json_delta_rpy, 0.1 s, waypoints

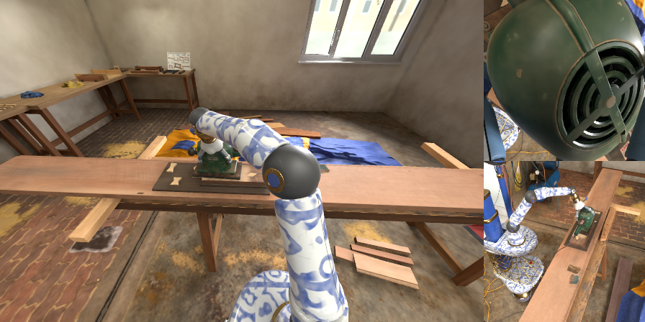R 604 280 228, 49 -2 -87, 41 -88 26, 140, tips 0 -79 146, 73 44 142, -61 34 148. Base. Head 1 39. Camera 26 153 660, 77 2 -63, 2 -100 0

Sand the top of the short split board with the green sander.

{"arm": {"position": {"x": -1.1, "y": -21.6, "z": 3.4}, "rotation": {"roll": 0.6, "pitch": -1.1, "yaw": -0.3}, "grip": 0.89, "thumb": {"thumb_x": -4.0, "thumb_y": 32.1, "thumb_z": 5.0}, "index": {"index_x": -53.0, "index_y": -35.0, "index_z": 4.9}, "middle": {"middle_x": 54.0, "middle_y": -16.3, "middle_z": -5.0}}, "base": {"forward": 0.1, "left": 0.4, "turn_left": 0.1}, "head": {"pan": -0.2, "tilt": -0.1}}
